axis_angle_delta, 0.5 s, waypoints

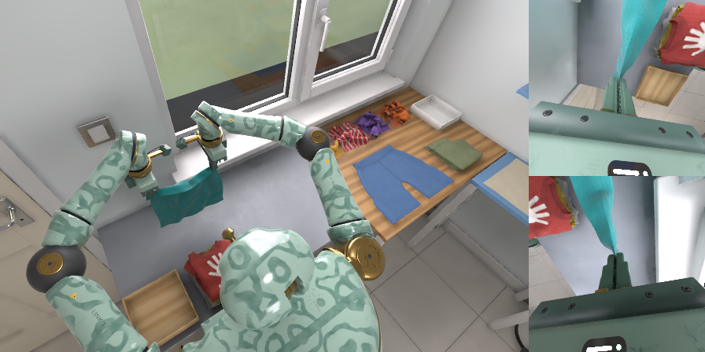R 578 -107 328, 7 0 -100, 100 -1 7, 2. L 581 103 326, 8 1 -100, -100 0 -8, 2. Base. Camera 7 117 1049, 49 -37 -79, -56 -83 5

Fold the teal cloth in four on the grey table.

right position: 0.0 -0.1 0.0; rotation: 0.11 0.22 0.97 0.7; gripper: 0.0
left position: 0.0 0.0 0.0; gripper: 0.4
base: 0.0 0.0 0.0
